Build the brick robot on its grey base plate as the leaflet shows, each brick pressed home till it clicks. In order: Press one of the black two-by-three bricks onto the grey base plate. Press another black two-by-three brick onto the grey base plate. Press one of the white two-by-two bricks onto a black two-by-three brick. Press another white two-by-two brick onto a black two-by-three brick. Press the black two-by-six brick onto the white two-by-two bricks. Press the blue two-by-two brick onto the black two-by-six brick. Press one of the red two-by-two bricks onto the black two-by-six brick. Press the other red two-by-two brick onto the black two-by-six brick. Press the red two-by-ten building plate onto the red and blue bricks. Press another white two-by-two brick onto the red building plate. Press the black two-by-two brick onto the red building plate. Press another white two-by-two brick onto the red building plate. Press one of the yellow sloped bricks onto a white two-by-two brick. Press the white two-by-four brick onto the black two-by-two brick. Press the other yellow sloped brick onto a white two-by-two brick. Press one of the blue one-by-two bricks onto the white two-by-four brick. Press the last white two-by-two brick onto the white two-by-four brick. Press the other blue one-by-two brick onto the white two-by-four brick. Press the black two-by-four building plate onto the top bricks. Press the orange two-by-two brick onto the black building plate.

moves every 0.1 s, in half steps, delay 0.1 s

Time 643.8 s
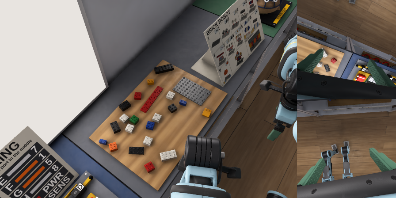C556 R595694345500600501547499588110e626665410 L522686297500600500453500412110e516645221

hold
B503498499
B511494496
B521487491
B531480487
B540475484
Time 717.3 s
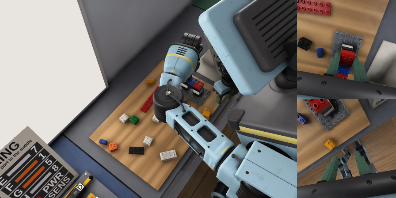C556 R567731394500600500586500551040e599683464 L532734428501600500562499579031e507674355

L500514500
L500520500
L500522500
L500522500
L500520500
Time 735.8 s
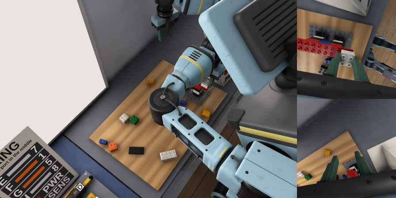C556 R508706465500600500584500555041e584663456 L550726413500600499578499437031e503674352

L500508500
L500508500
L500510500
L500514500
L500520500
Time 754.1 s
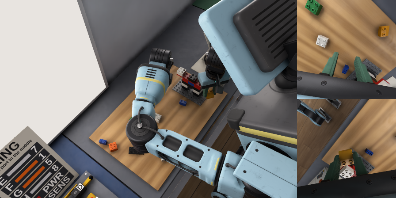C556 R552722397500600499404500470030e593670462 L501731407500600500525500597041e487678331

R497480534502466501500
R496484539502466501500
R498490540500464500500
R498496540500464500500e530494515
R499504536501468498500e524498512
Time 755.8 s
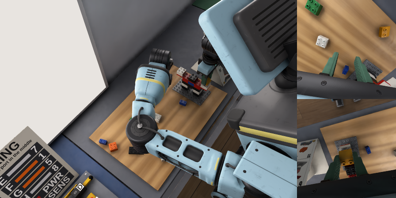C556 R551722413500600500437500422030e605669468 L501731407500600500525500597041e487679331

R502510501
R500510500
R500508500
R500512500
R500516500
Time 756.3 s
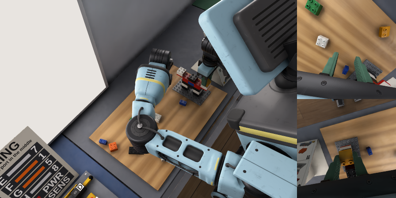C556 R551724413501600501437501422030e605670468 L501731407500600500525500597041e487679331

R500518500
R500520500
hold
hold
R502508501
R500496500
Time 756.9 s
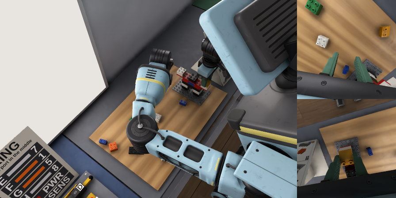C556 R551725413501600501437501422030e605671468 L502731407500600500525500597041e487679331

R500494500
hold
hold
hold
R500500500
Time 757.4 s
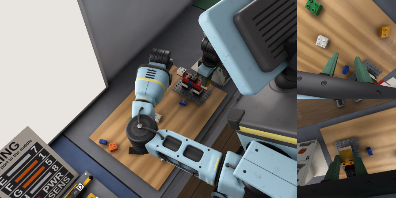C556 R551724413501600500437501422030e605671468 L501731407500600500525500597041e487679331

R500502500500500500510
hold
hold
hold
R500498500 L500500497
R500486500 L502502486500498500500
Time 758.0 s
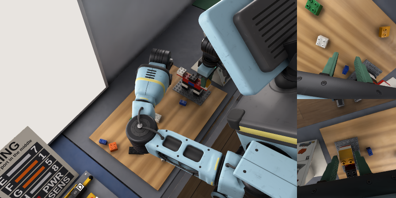C556 R551725413501600500437501422040e605671468 L501731407500600500525500597041e487679331

R499470502 L503506471500494500500
R494452510500508500500 L503510453500490500500
R486438522500518500500 L503514434500486500500
R472438545500524500500e510462503 L505518417500484500500
R460448566500528500500 L508520407498482499500
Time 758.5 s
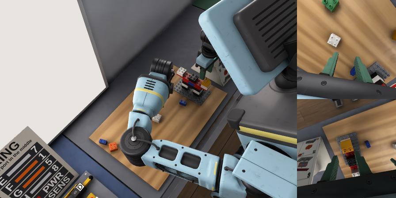C556 R549713417501600500430501428040e605666468 L502734394499600501516499599041e483680322

R453464580500532500500 L509520403498480499500e478506418
R449480585500532500500 L506520403498480499500
R447488587500532500500 L506520403498480499500
R446494588502532501500 L508520401498480499500
R446496588502532501500e481492492 L508518401498480499500
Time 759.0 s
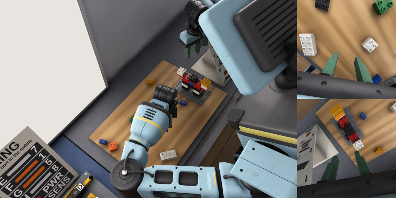C556 R533705441501600500411500455040e605662468 L505740365500600500495500600041e477684293

R447496587502532501500 L508520404498482499500
R447496587502530501500 L506518419500484500500
R447500587502530501500 L504514430500486500500
R453502580502528501500 L503510450498490499500
R458506572502526501500 L502506467498494499500
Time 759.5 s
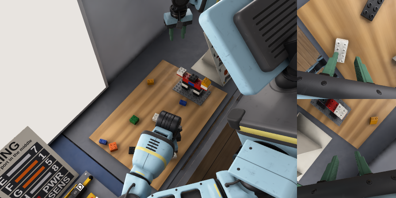C556 R520704463500600499402500480040e598661464 L506744345500600501481499598041e479684274

R469512552503520500500 L501504483
R480514530503512500500
R490510515502506501500
R496504505
hold
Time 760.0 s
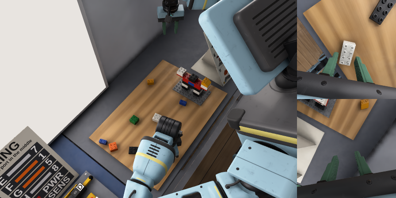C556 R514706473500600499400500494040e589661460 L506745342500600500480500598041e480684270

hold
hold
L500508500500498500500
L497518500
L497524500
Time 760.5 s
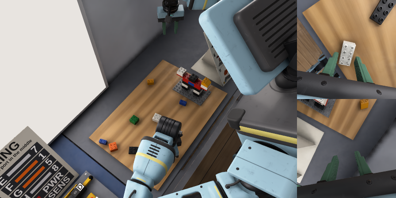C556 R514706473500600500400500493040e590661460 L506746342500600500479500598041e480685270

L500526500
L501522498
L500514500
L500506500
hold
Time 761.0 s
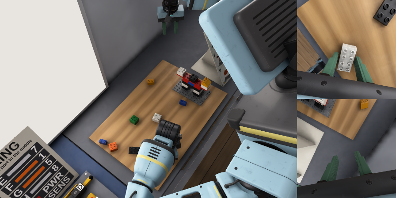C556 R514706473500600500400500493040e590661460 L506751342500600500479500598041e480687270

hold
hold
L500500500500500500460
hold
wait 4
L504494511500504500500
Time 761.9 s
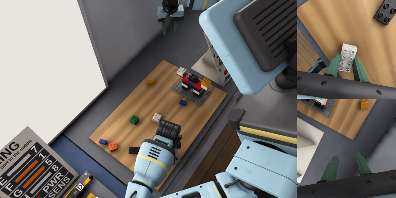C556 R514706473500600500400500493040e590661460 L506751342500600500479500598031e480687270

L511486525500508500500e490494533
Re500492500 L516476540499512502500
L523468556500516500500
L527462570500520500500
L530458578500524500500
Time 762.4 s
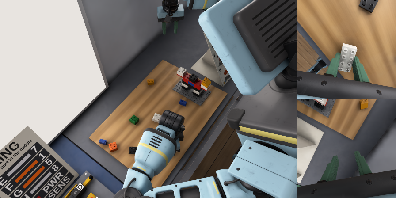C556 R514706473499600500400499493040e590660460 L510746350500600500488500599031e478686280

L532454583500524500500
L532454583500524500500
L534454581500524500500e509476594
L534454581503524500500e514472591
L532456580503524500500e521474586
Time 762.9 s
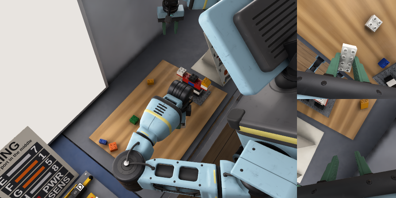C556 R514706473500600500400500493040e590661460 L518734373500600499511501599031e478682307

L531456581500524500500
L532454583500524500500
L532456580502524501500
L532454580503524500500
L532456580501524498500
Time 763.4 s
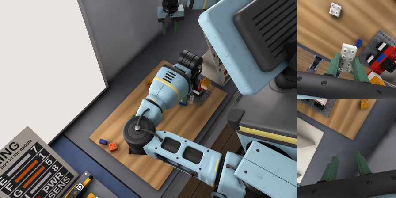C556 R514706473500600500400500493040e590661460 L527721395500600500534501594031e486675331

L532460583502524501500
L534470584502524501500
L532492577502522501500
L527516567502520501500
L516530543503514500500
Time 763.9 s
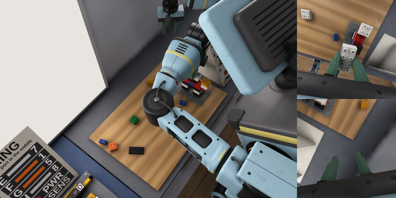C556 R514706473500600500400500493040e590661460 L536713417500600499554501584031e501669350

L506534518503510500500
L499530504500508500500
R500500500 L500520500500504500500
hold
hold
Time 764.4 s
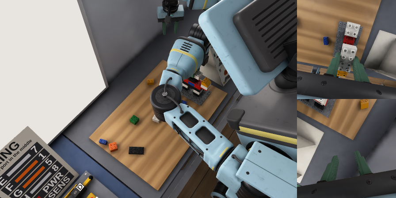C556 R514706473500600500400500493040e590661460 L539720423500600500562500578031e505672354

hold
L498504499
L498508499501502498500
L498510499
L500510500
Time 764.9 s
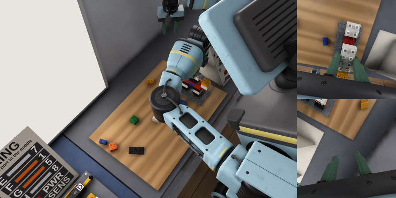C556 R514706473500600500400500493040e590661460 L538722423500600501563499578031e504673354

L500508500
L500508500
L500510500
L500514500
L500520500
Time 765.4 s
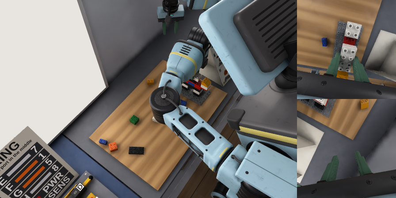C556 R514706473500600500400500493040e590661460 L538723423500600501563499578031e505674354

L500522500
L500522500
L500520500
L500508500
L500498500
L500496500
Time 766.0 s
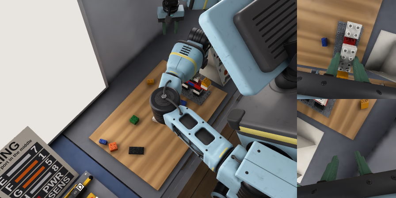C556 R514706473500600500400500493040e590661460 L538724423501600501563499578031e505674354

hold
L500496500
hold
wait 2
L501500498
L500502500500500500510
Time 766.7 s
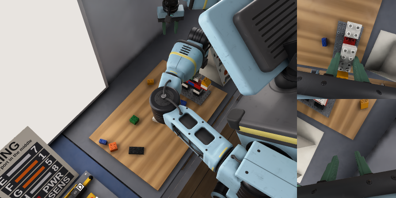C556 R514706473500600500400500493040e590661460 L538723423500600501563499578031e505674354

L500504500
hold
hold
L500498500
L500484500
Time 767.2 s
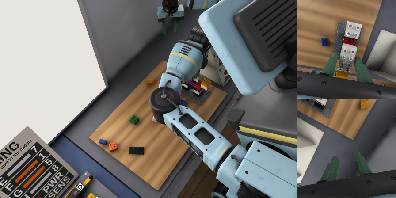C556 R514706473500600500400500493040e590661460 L538724423500600501563499578041e505674354

L498470499
L497460497500510500500
L493454496500520500485
L484450491500528500500
L475454484498534499500
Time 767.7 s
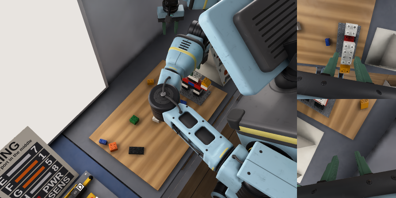C556 R514706473500600500400500493040e590661460 L537714422500600501571499571031e504670353

L461464478498536499500
L455478472500536500500
L449494470500538500500
L449506467500536500500
L451514469500536500500
